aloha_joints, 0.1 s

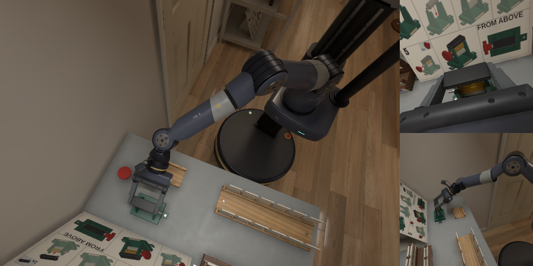R joints 29 69 46 -108 -38 -93, 789 -254 133, 83 21 -52, 25 -97 1, 79. Torso joints 509. Camera 782 -117 859, -38 -17 -91, -57 82 9
[0.506, 1.213, 0.802, -1.893, -0.671, -1.629, 0.72, 0.509]

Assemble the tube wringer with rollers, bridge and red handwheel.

[0.503, 1.216, 0.809, -1.883, -0.657, -1.637, 0.63, 0.509]
